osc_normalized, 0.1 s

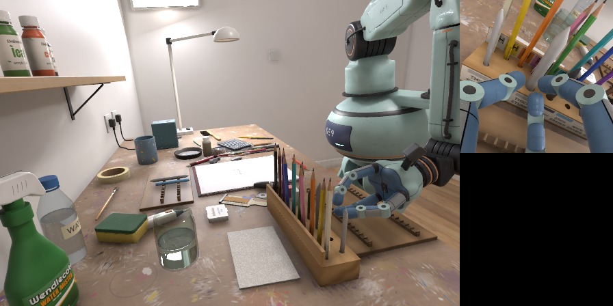R 327 410 78, 97 5 -25, 6 -100 0, 14, tips 0 -21 148, 10 5 146, -12 6 147. Base. Camera 592 783 328, -16 -94 -30, -98 19 -7

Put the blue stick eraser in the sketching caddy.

[0.000, -0.166, 0.003, 0.001, 0.227, 0.028, 0.82, 0.000, 0.000, 0.000, 0.000, 0.000, 0.000, 0.000, 0.000, 0.000, 0.000, 0.000, 0.000]
